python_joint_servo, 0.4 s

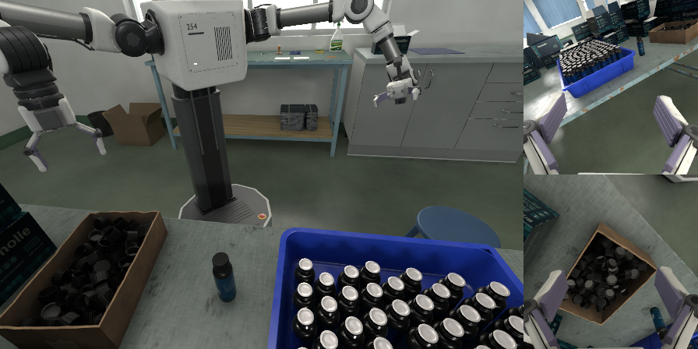R joints 170 76 120 98 75 -150, 395 -488 231, 0 0 -100, 0 100 0, 96. L joints 105 38 67 70 -89 16, 634 367 241, 36 -93 -7, -88 -31 -35, 96. Torso joints 682. Camera 1009 -414 489, -68 47 -56, 59 81 -4
right.servo_j([2.975, 1.322, 2.094, 1.704, 1.304, -2.618])
right.gripper.move(0.096)
left.servo_j([1.835, 0.656, 1.164, 1.217, -1.547, 0.273])
left.gripper.move(0.096)
torso.move(0.682)

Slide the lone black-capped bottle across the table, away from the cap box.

right.servo_j([2.957, 1.312, 2.085, 1.702, 1.267, -2.545])
left.servo_j([1.833, 0.641, 1.183, 1.231, -1.534, 0.255])
